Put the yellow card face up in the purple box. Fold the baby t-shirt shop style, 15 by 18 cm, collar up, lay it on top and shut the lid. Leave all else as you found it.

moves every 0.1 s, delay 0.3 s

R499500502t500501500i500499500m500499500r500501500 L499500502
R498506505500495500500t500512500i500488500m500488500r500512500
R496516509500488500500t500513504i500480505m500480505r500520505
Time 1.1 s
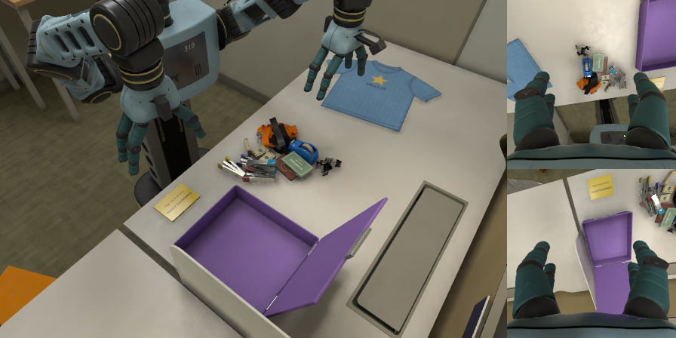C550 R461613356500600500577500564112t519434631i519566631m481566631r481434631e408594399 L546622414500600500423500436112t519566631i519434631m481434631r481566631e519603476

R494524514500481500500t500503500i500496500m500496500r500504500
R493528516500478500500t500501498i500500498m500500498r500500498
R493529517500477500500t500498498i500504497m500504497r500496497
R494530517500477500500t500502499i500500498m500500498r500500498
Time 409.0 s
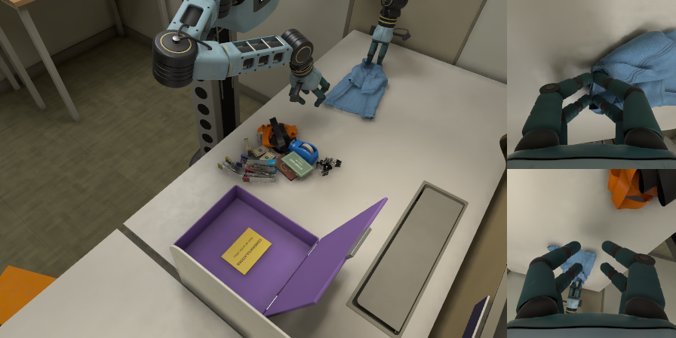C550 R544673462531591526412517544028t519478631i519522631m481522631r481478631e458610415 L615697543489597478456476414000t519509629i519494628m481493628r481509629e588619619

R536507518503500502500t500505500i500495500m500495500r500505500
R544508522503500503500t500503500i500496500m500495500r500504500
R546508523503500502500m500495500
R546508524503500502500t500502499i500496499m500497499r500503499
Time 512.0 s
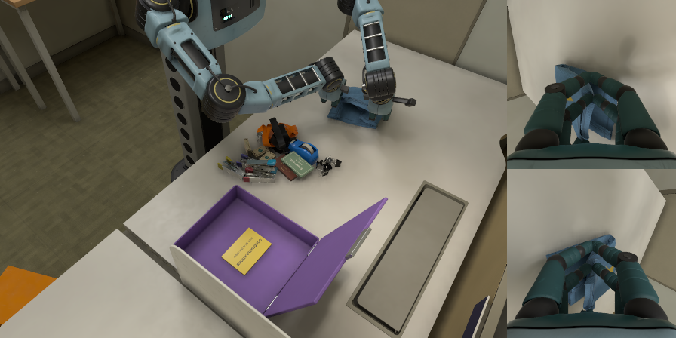C550 R566689483530576558534435568000t519496631i519506633m481509631r481493629e482638418 L600688462536581547471558424000t519504631i519494633m481496632r481510630e573618509

L499500501500500500500
hold
hold
hold
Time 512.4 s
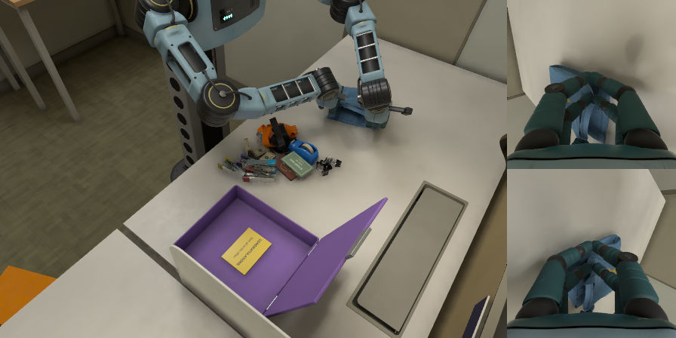C550 R565692481531574560534433566000t519496631i519506633m481509631r481493629e479641417 L599691459537579549471560425000t519504631i519494633m481496632r481510630e567621504

hold
hold
R500499501
hold
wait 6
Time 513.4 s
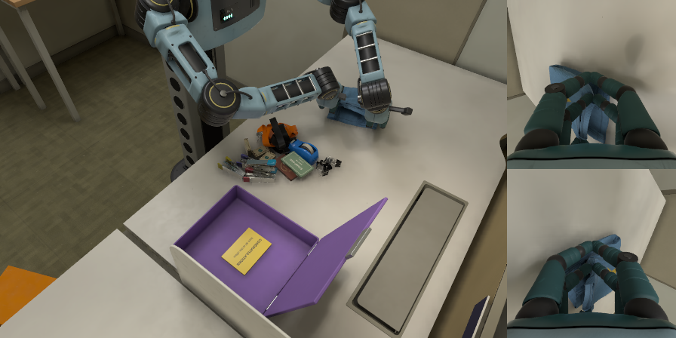C550 R565692481531574559534433566000t519496631i519506633m481509631r481493629e479641417 L599691459537579549471560425000t519504631i519494633m481496632r481510630e567621504

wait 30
R497502497502500499500 L498502497502500499500
R495505494503500499500 L496505493504499498500
R494507491504500498500 L494507489505499497500
R493507490504500498500 L493506490505499497500
L494503494503500498500
R497502497
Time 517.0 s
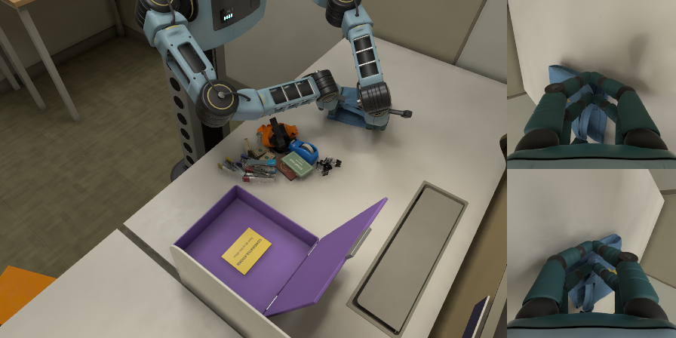C550 R564693480531573561533432565000t519496631i519506633m481509631r481493629e478642417 L599692458538577551473562427000t519504631i519494633m481496632r481510630e564623501

hold
hold
L499499502
hold
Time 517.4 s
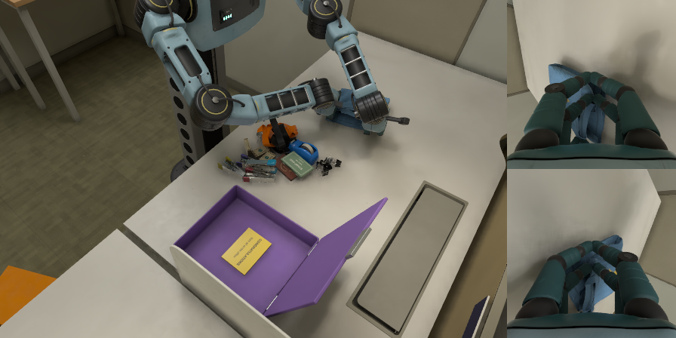C550 R563694477532570563532429563000t519496631i519506633m481509631r481493629e475644416 L597694455539575554474565429000t519504631i519494633m481496632r481510630e550627493

hold
hold
hold
hold
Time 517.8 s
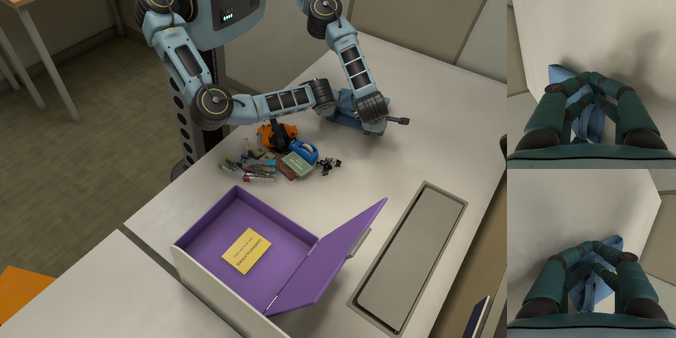C550 R563694477532571563532429563000t519496631i519506633m481509631r481493629e475644416 L597694455539575554474565429000t519504631i519494633m481496632r481510630e550627493

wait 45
R499498500i500469480m500473484r500524486 L499498502t500480488r500474485
R499497499t500512493i500478487m500480490r500517492 L498497502t500487492i500523486m500521487r500480490
R498496498t500492499i500502497m500502498r500496500 L498496501t500507498i500499496m500497496r500500498
R498497498t500479500i500519499m500516500r500482502 L498495501t500521500i500481499m500480499r500515501
R498497498t500480500i500520499m500519500r500480501 L498496500t500520500i500480499m500477499r500518501
R498497499i500517500m500516501r500484501 L498496500i500483501m500481501
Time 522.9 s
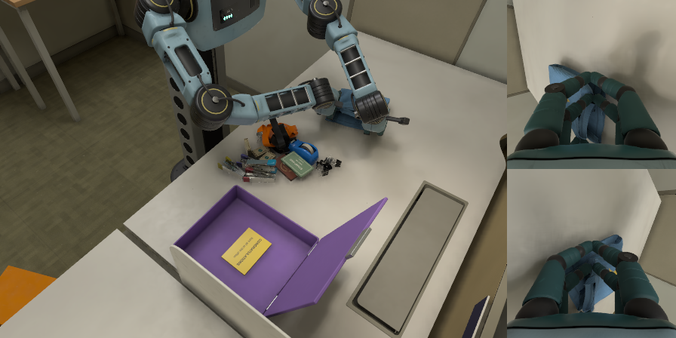C550 R563694477532571563532429563000t519495631i519506632m481509631r481493629e474643416 L597693455539575554474565429000t519504631i519494632m481495632r481510630e550627493

Rm500507500r500493500 L498497501m500492500r500507500
R499498500 Lt500502500r500502500
hold
hold
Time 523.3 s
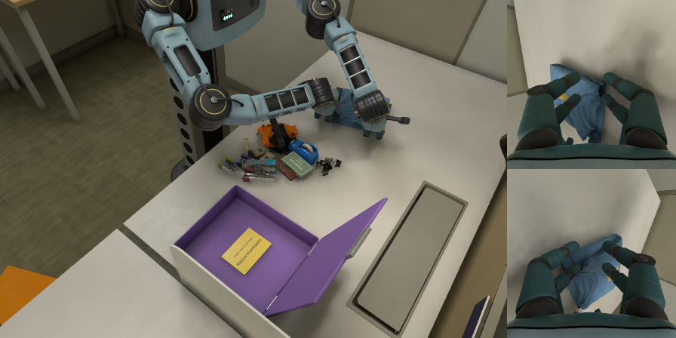C550 R562693476532571563532429563033t519475631i519524631m481525631r481475631e474643415 L597692454539575554474565429033t519525631i519476631m481475631r481525631e549627492

hold
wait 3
R498492501497500500500 L500491502498500502500
R497483501495500501500 L501483502496501504500
R496477501493500501500 L502476503494501506500
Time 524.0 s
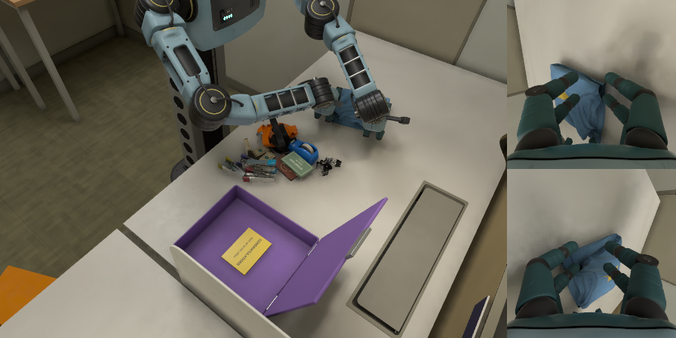C550 R562693476532571563532429563036t519474631i519526631m481526631r481474631e474643415 L597692454539575554474565429035t519526631i519474631m481474631r481526631e548627492

R496476501492499500500t500498500i500502500m500502500r500498500 L503474503493500506500t500502500i500498500m500498500r500502500
R497480501490494498500 L503478503491494504500
R497485502487488495500 L504484503490488501500i500498500
R499488503486484494500 L505488504489483499500
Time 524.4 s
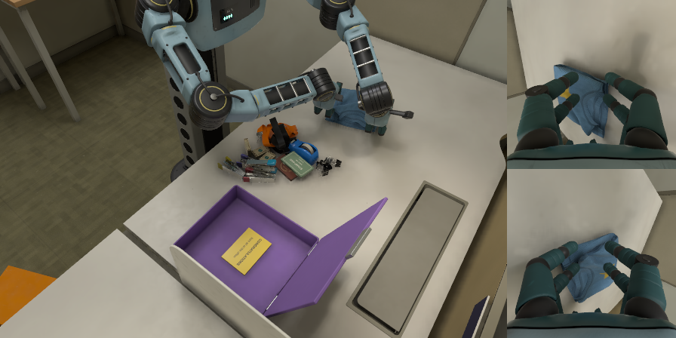C550 R562687476532574559533433567036t519474631i519526631m481526631r481474631e474640413 L598687454536579550470561426035t519526631i519474631m481474631r481526631e559622497

R499490503485482493500 L506490504489481498500
R499490504486481493500 L506490504489480498500
R499490504486481492500 L505491504489481498500
R499490504485481492500 L505491504489481498500
